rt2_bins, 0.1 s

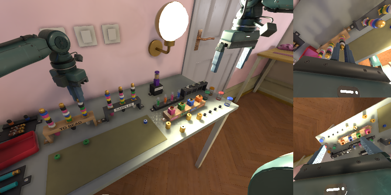R 439 -445 1032, 0 0 -100, 0 100 0, 110. L 562 116 921, 0 -1 -100, -58 -82 0, 15. Base. Camera 112 -26 1208, 77 -24 -59, -30 -96 0

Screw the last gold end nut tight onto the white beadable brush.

0 128 128 128 128 128 128 0 128 128 128 128 128 127 196 128 128 128
